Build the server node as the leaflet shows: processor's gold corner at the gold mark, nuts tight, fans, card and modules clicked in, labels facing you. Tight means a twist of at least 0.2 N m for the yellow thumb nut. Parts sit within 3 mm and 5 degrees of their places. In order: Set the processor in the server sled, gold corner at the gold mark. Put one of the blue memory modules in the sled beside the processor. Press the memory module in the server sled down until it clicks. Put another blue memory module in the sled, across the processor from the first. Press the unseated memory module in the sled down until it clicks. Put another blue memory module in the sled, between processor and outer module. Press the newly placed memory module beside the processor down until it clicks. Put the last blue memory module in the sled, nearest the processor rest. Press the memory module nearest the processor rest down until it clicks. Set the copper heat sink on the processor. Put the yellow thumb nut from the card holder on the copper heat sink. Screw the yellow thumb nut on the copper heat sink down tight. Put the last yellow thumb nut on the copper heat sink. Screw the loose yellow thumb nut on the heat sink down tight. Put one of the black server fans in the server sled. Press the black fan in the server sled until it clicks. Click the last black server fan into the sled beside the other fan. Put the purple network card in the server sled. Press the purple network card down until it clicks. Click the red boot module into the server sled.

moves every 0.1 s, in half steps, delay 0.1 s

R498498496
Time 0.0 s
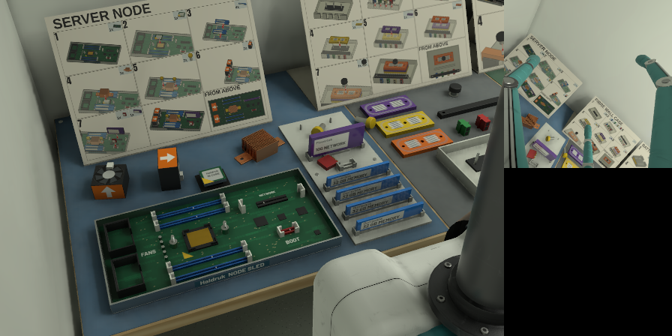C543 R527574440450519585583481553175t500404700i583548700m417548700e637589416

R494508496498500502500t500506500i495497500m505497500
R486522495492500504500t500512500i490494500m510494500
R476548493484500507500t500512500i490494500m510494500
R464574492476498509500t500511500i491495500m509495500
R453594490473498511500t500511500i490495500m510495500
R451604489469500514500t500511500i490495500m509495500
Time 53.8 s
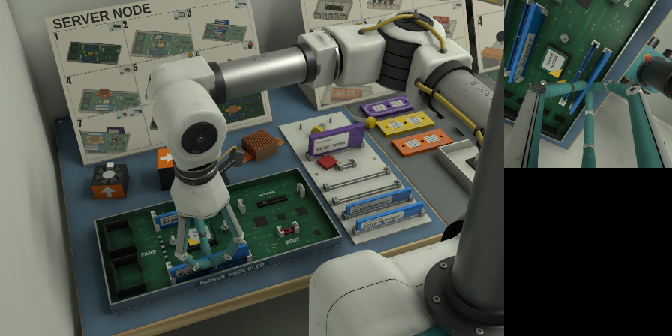C543 R480682389501600505534505406003t500491698i504505698m495505698e557612429

Rt500499500i501501500m499501500
Rt500499500i502501500m499501500
Rt500499500m499500500
R500498498
hold
Rm499500499
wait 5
R498488498
R498480498
R498472498
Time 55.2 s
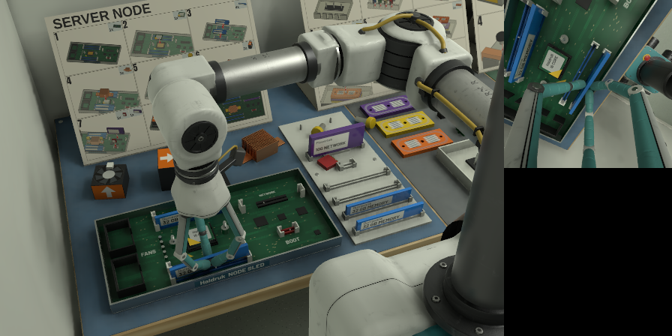C543 R480682390501600505534505406008t500489698i506507698m493507697e557612429

R500470498t500498500i502501500m499501501
R498478498t500491501i510504501m491504502
R498488500t500485501i516507501m485507502
R498496502498500500500t500481500i519509501m481509501
R496498506t500481500i519509501m482509501
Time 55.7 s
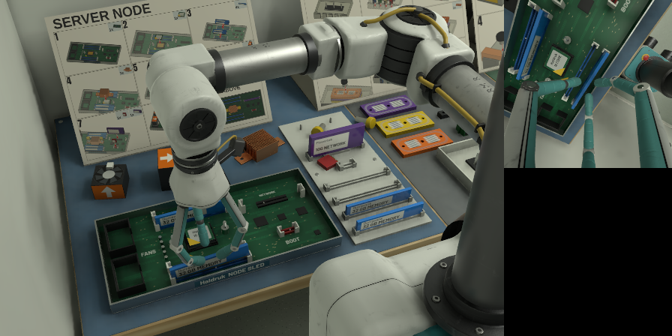C543 R480678390501600505534505406032t500476699i518512699m482512699e557609428

R496498508t500485500i515507500m485507500
R496498508498500500500
R496500506i504502500
R496500506498500500500
R496500506498500500500
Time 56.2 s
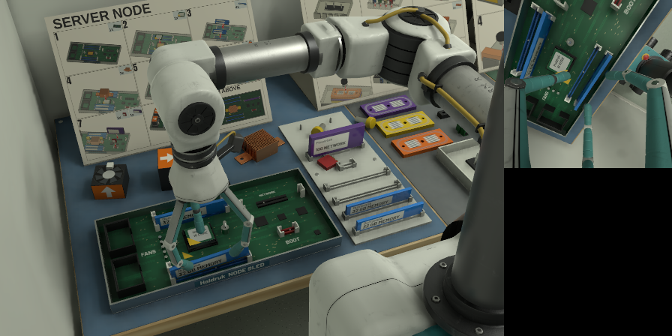C543 R479678392500600504534503406071t500458699i536521699m464521699e558610429

R496500508
R496500508498500500500
R496500508498500500500
R496498506496500500500
R496498506
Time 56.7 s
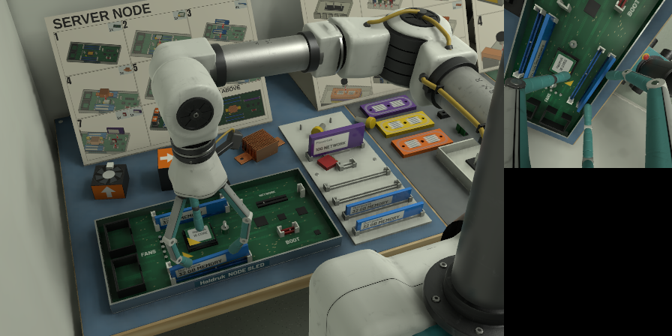C543 R479678393500600502534502406071t500458699i536521699m464521699e559610429

R496498506
R496500508498500500500
R496500506
R496498504
R496498502
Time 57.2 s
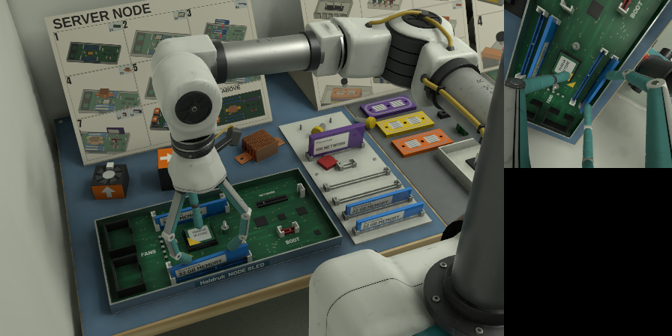C543 R478678395500600500534500406071t500458699i536521699m464521699e559611429

hold
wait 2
R500504498
R498510498
R498514496500502500500
R498520496
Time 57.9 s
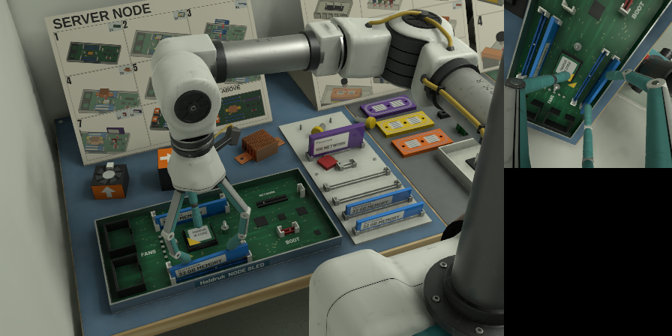C543 R478678396500600500534500406071t500458699i536521699m464521699e559611429

R498526498
R498530498i500502502
R498532498
R498536498m499501501
R500532500i498502502
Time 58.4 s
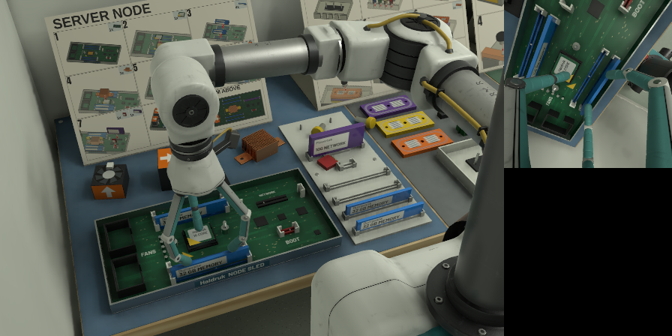C543 R478680395501600500533499406071t500458699i539520699m465521698e559613429

R500534500
Ri497503503m497501503
hold
Ri496504503
Rm496501503
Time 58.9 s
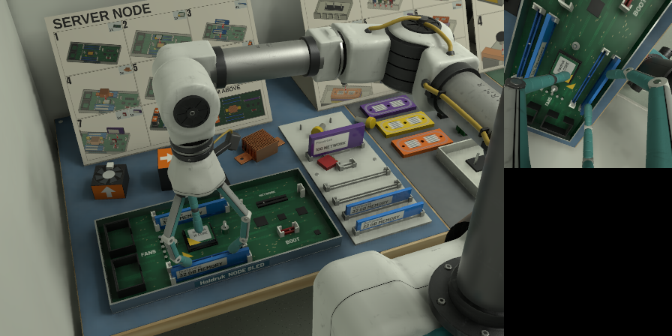C543 R478681395501600498533498406071t500458699i539520698m465521698e559613429

Ri496504504
Ri495504504m496502504
R498528498
R498520498i495505504m496502504
R500504498m495502503
R502486496
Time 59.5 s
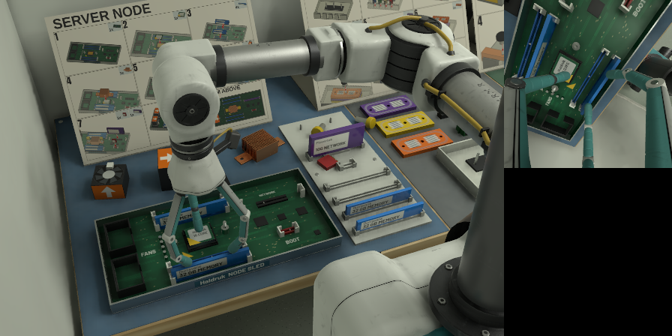C543 R478680395501600498533498406071t500458699i538521700m465521700e559613429

R512470499i495505501
R528458505i496504500
R557454517t500505500i493492497m508496498
R586464528t500511501i490488498m512493498
R610478538t500512500i489488498m512493498
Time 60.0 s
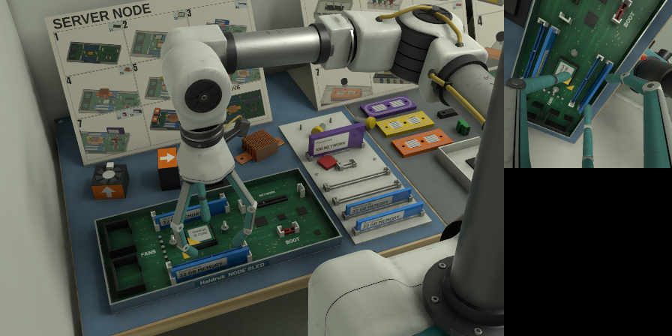C543 R483674397500600500533500406064t500461699i529521701m464520701e563610430

R622486544t500512500i495495499m512494499
R627490547t500506500i495497500m510495500
R629492547t500505500i497498500m505497500
R629492547t500501500i499499500
R631492545t500508498i492495497m508495497
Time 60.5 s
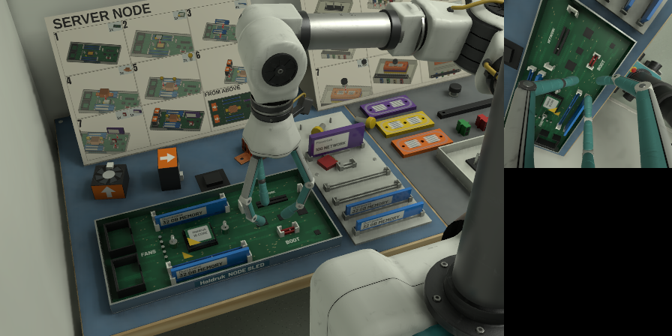C543 R508672407499600500533500406035t500475700i519511700m479512700e589610434

R629494545t500502500i499500500m502499500
R629494545500500500500t500506499i491495498m509495498
R629496547t500498501i504502501m497502501
R629496547e645502444
R625500546
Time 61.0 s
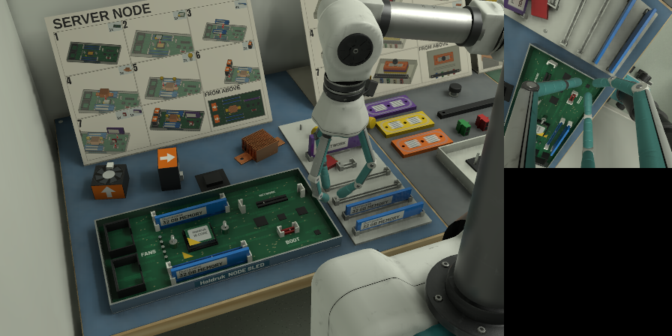C543 R534671417499600500533500406024t500480699i515509698m484509699e619611428

R616504542i502501501
R594512533
R563520523
R533522510
R512516503
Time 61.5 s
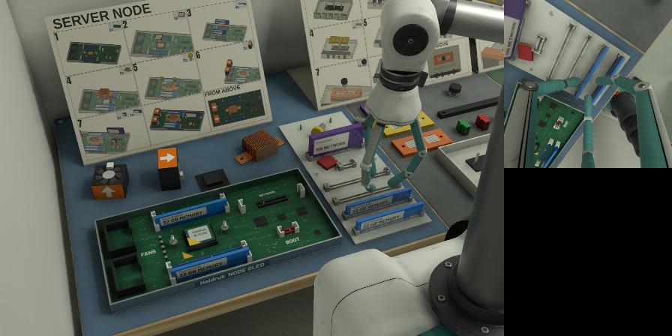C543 R554673424499600500533500406031t500478699i519511700m481511699e641612417

hold
hold
hold
R498508496
R498518496
R498532496
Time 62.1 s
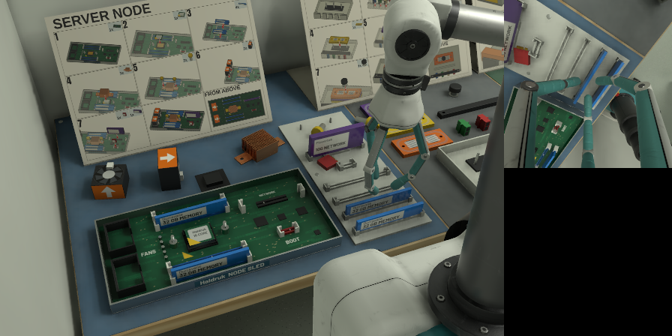C543 R555675425499600500533500406031t500478699i519511700m481511699e643613416

R498540496
R500540496
R500536498
R500526498
R498516498
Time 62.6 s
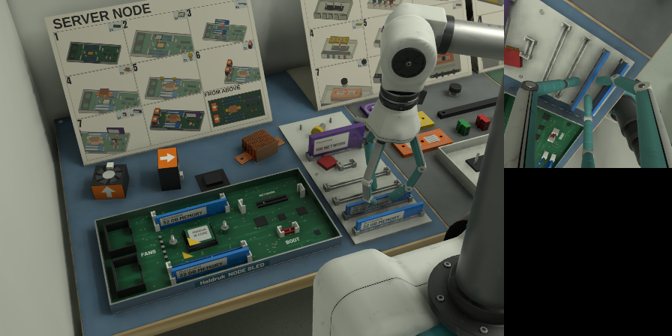C543 R555682424499600500533500406031t500478699i519511700m481511699e643616416

R498508498500500500500
hold
hold
Rt500503500i497499500m502499500
Rt500508500i492496500m507496500
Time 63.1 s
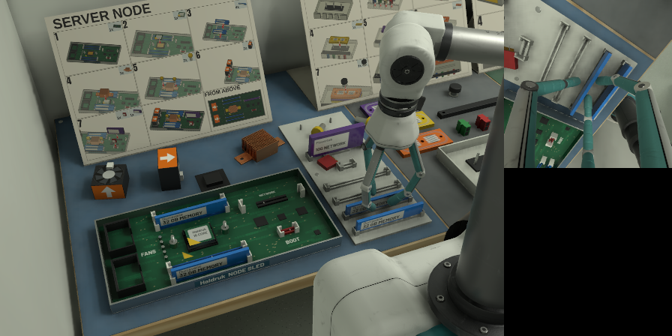C543 R555685424499600500533500406031t500478699i519511700m481511699e643617416

Rt500512500i489494500m510494500
Rt500502500i499499500m501499500
Rt500506498i492495497m508496498
Rt500514495i482489492m517490493
Rt500523491i472484487m527484487
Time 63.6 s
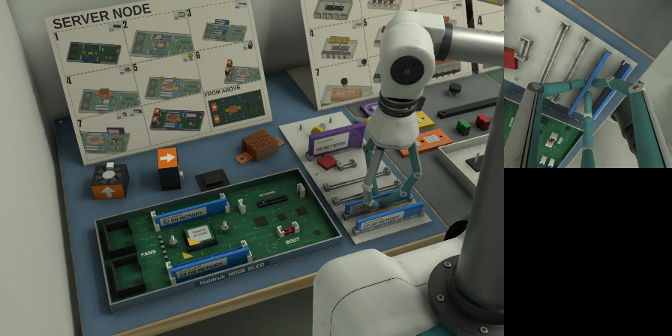C543 R555685424499600500533500406014t500487699i511507699m488507699e643617416

Rt500521492m522486489
Ri479485489
hold
hold
R498490498
R496480496
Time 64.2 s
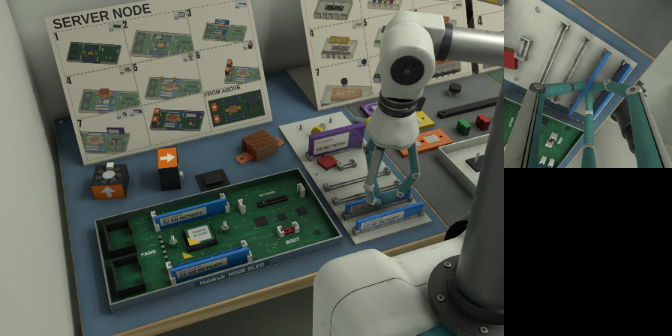C543 R555685424499600500533500406001t500491698i503505697m495505697e643617416

R486468493
R471460487
R445458477e452480531
R416460466500500498500
R392466456
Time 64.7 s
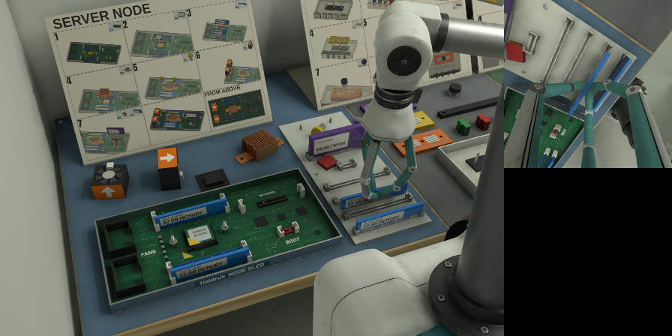C543 R552679423499600500533500406001t500491698i503505697m495505697e640615418

R377472450
R371476447502500498500
R369480447
R367484447e354484536
R367490447502498500500
